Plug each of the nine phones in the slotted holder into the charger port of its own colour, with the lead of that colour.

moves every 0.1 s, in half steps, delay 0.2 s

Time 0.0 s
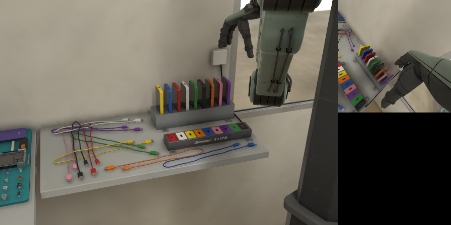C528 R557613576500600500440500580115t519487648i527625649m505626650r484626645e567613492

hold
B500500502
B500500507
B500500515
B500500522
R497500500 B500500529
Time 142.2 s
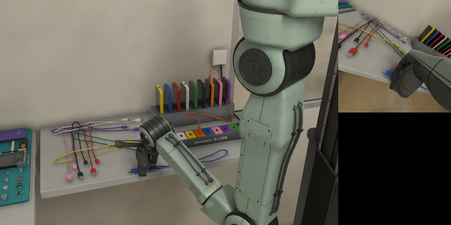C528 R476692502488599499494500600000t523548628i525562630m508553579r486550571e547666417

Rr500501498
R500496500r500501498
R500488500r500501499
R499474501i507473478
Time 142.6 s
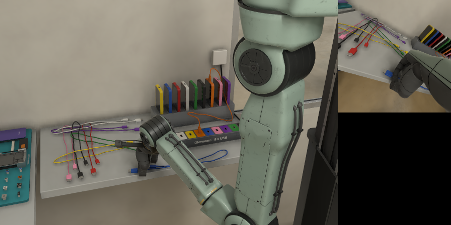C528 R476692502488599499494500600000t523548629i525562630m508554576r486551568e547666417

R500468500t504526482i506476481m500501499
R500478500t504523485i505479484m500501497r500501498
Rt503519488i504482487
Rt502515491i503485491r500501498
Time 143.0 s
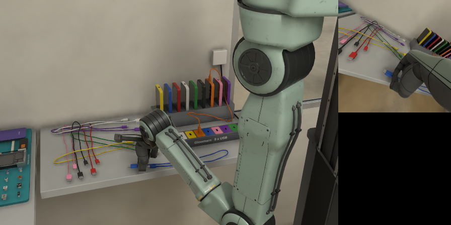C528 R476687502488599499494500600000t523548629i525562631m508554575r486552567e546666418

Ri503486491m500500501r500500501
hold
hold
R501488501501500496500m500499501
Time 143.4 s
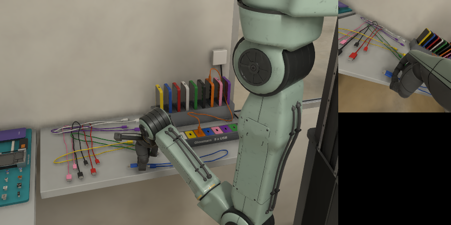C528 R476686502488599499494500600000t523548629i525562631m508555574r486552566e545666418

R500472506502500489500
R502454518503500481500
R509442535504500474500t502517490i503484489
R515432556504500466500t503520488i504482487m500500501r500499501
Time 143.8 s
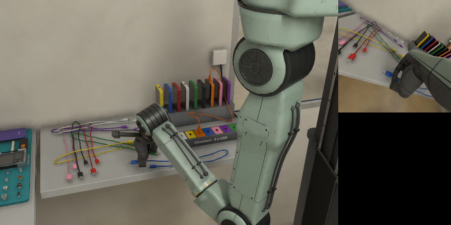C528 R477682504494600500494499600000t522548629i525562631m508554575r486552567e543665420

R520428574505500459500t504522485i505479484
R525432589507502456500t504525483i505477482
R533440596509502454500t505527480i506475479
R548448591507500453500t505530478i507473477
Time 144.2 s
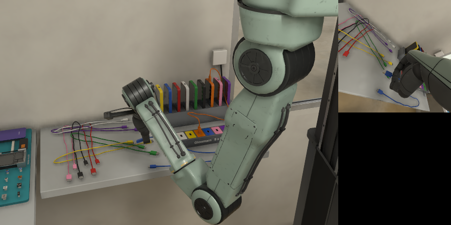C528 R482667517520598504494497600000t523548629i525562631m508554576r486551567e528662434

R563456580507500453500
R582468565509500454500
R596480551510500455500
R609494540509500454500
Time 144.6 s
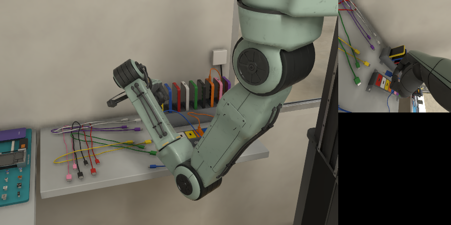C528 R495656537553585508493495600000t523548629i525562631m508554576r486551567e518655449

R615506533509500454500
R609524530509500454500
R599538527509500457500
R578550521508498464500
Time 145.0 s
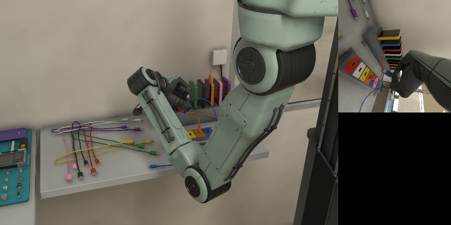C528 R520654545578562512492492599000t523548629i525562631m508554576r486551567e524657448

R557558514504498471500
R536554508503498481500
R517544505504498490500
R507528501t505528479i507473478
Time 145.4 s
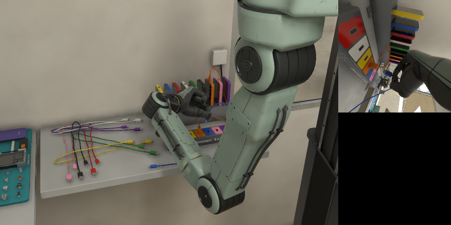C528 R536664550591540513490491599000t523549629i525562631m508554576r486551567e532661442

R503516500t504525483i506476482m500501498r500501499
R500506500500500500500t503521486i505480485m500501497r500501497
Rt503517489i504483488
Rt502515491i503485490m500500499r500501499
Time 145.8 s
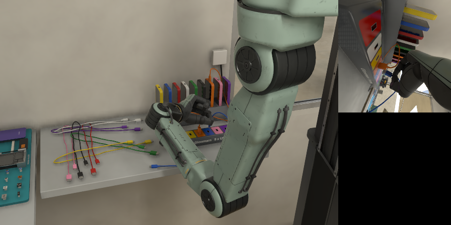C528 R538669550592537514489489599000t523548629i525562631m508554575r486552567e534662439

Rm500500501r500500501
hold
Rm500500502r500500501
hold
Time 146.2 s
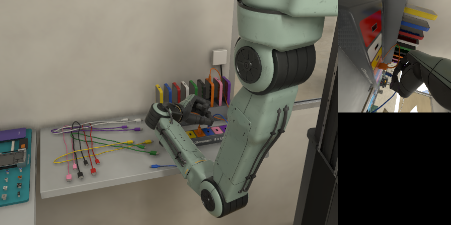C528 R538669550592537514489490599000t523548629i526563631m508555574r486552566e534662439

Rr500500501
hold
R500500500500496500500
R499500499500488500500
R500500497499474499500
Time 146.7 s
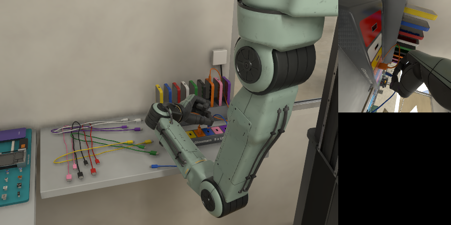C528 R538669550592537514489490599000t523548629i526563631m508555575r486552567e534662439

R501500496499458499500
R500498494499448499500t502518488i503482487
R500498494500446497500t503521486i504480485
R498500496500448497500t504525483i505477482
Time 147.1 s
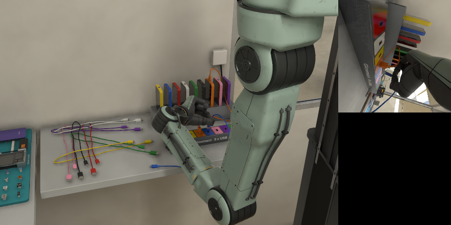C528 R537669551587537531470491595000t523548629i526563631m508555575r486552567e539664431

R498502496499456499500t505527480i506475479
R500500497500466500500t505530478i507472477
R500500497501472499500t505530477i507472476
R500500497501474499500t505529478i507473477
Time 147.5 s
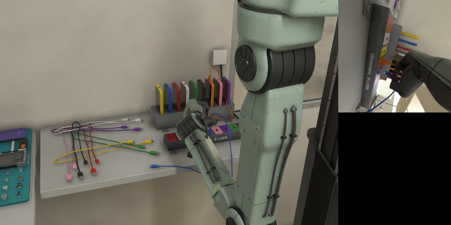C528 R536669551570537561437493577000t523548629i525562631m508555575r486552567e548666416

R501500499499476499500t504526481i506475480m500500499r500500499
R501500499499476499500t503522485i505478484m500500498r500501498
R500502500500476500500t503519488i504481487r500500499
R500502500500476500500t502516490i503484489
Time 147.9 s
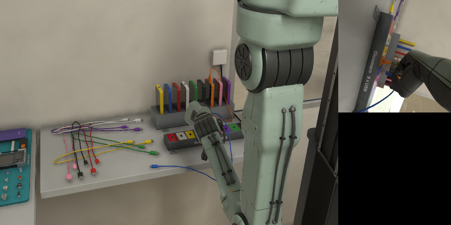C528 R535669551557536574422493563000t523548629i525562631m508555575r486552567e549665410

R501500499499476499500t502515491i503485490m500500501
R500500500499478499500r500500501
R500500500500478500500
R500500500500476500500m500499501
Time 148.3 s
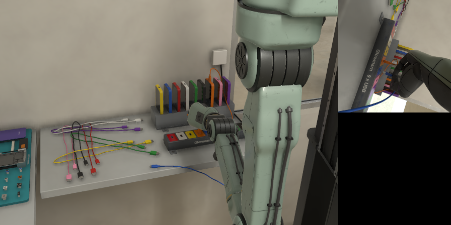C528 R535669551542536583412494547000t523548630i526562631m508555573r486552566e549665408

R500500500499472499500
R499500501499468499500t502518489i503483488r500499501
R499500501499466499500t503521487i504480486
R500500503499466499500t504523484i505478483
